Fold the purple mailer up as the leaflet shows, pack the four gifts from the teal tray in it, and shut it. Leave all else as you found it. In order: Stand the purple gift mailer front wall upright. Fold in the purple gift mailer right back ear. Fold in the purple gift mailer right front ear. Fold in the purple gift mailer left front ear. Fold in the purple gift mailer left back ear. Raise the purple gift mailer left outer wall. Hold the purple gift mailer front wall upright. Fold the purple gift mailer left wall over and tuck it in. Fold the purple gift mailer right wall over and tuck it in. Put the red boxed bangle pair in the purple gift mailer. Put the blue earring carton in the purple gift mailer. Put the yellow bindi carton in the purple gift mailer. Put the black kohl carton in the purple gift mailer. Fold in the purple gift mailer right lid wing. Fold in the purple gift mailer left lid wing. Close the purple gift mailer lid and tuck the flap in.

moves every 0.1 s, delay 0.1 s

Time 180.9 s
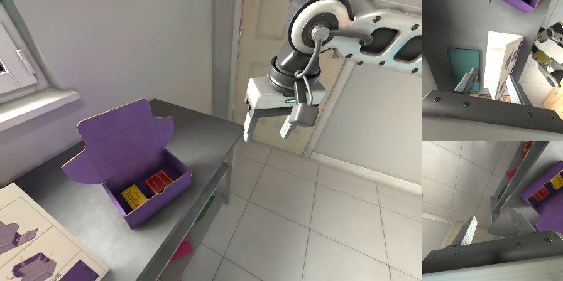C540 R529560327497598521401500484071e600519299 L384560297500599487582493444061e372522234 E491540

L445531487499497500500e497509484
L450539487499497500491
L456546485499497500500
L462551483499497499491
L469554480499497499500
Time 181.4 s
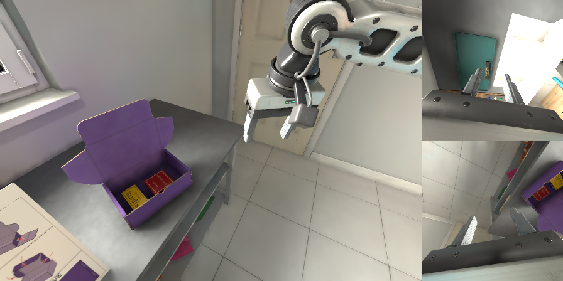C540 R529560327497598521401500484071e600519299 L357580289502599484585490449035e371528227 E491540

L475555477499497500500
L482556474500496500500
L488556471500496500500
L494555468499497499500
L499553468499497499500
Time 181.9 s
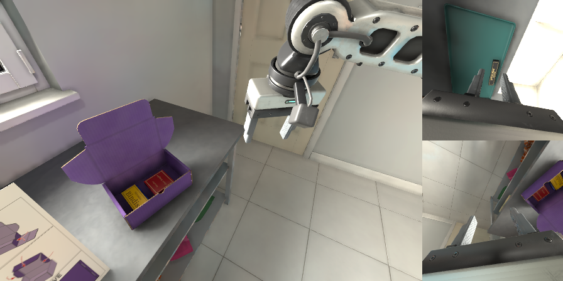C540 R529560327497598521401500484071e600519299 L346611275505598483588488455034e371533222 E491540

L502547471500497499500
L504538477500498500500
L503522487500499500500
hold
hold
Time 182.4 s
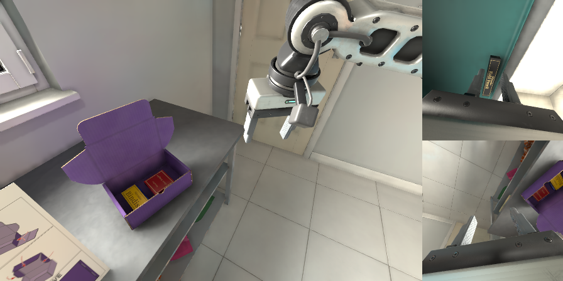C540 R529560327497598521401500484071e600519299 L347631263507598482590486458034e371535221 E491540

hold
L499506501499499500500
L498511501
L498511501
L499509501
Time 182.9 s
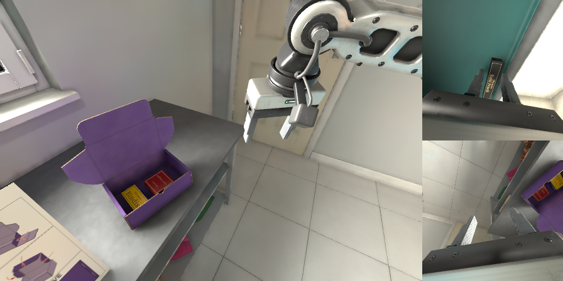C540 R529560327497598521401500484071e600519299 L347634263507598481590486459034e371536224 E491540

L500507500
L499505501500500500496
hold
L499501500500500500496
L500500500
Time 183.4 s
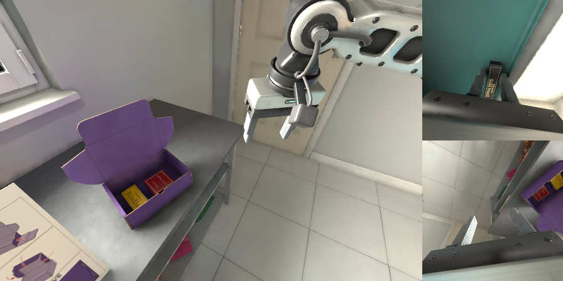C540 R529560327497598521401500484071e600519299 L346637264507598481590486459028e371537226 E491540

L500500500500500500496
hold
L500500500500500500496
hold
L500498500
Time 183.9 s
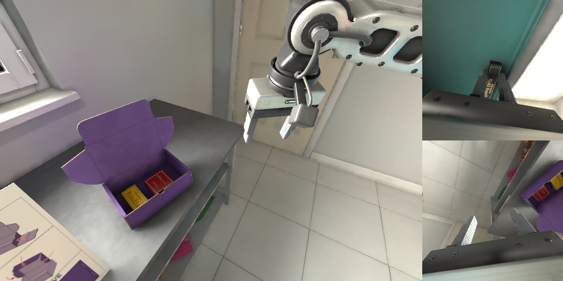C540 R529560327497598521401500484071e600519299 L346637264507598481590486459023e371537226 E491540

L500489500
L500478500501500500496
L500467500
L500462500
L500474500499500500500
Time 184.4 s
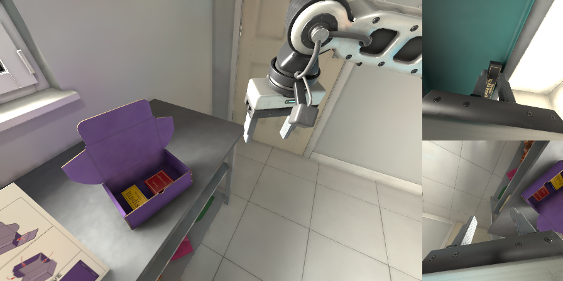C540 R529560327497598521401500484071e600519299 L346623264507598482590486459022e371534217 E491540

hold
L500500500
hold
hold
hold
L506484511501503500500
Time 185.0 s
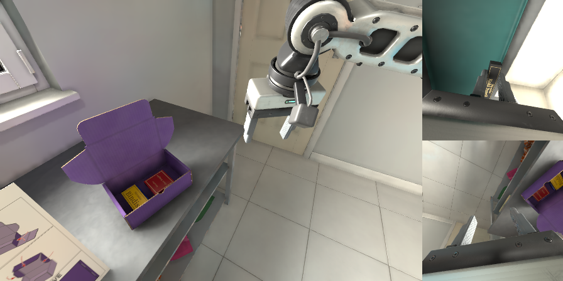C540 R529560327497598521401500484071e600519299 L346621264507598481590486459022e371534217 E491540

L512467523502507500500
L517458532502509500500
L521457536502510500500
L525457539502511500500
L528457539502512500500
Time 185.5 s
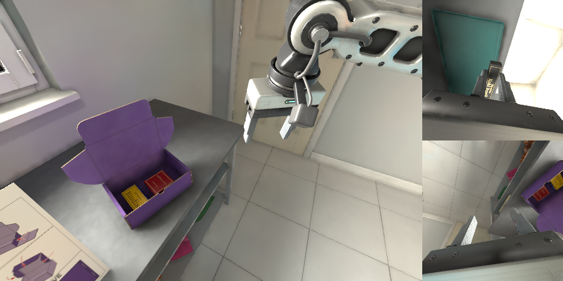C540 R529560327497598521401500484071e600519299 L356599281504599485582488444022e371532220 E491540

Re499500500 L531459538502511500500e500490525
L534462537502511500500
L537464537502511501500
L540467536502511501500
L544471535501511500506
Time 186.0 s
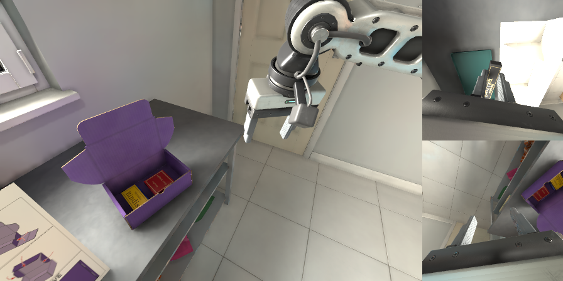C540 R529560327497598521401500484071e600519299 L376579301499599488568492427022e372526236 E491540

L547475534501511500500
L550480533502511500500e513486537
L553485531502511500500e516485537
L555492529502511501500
L556500528502511501500
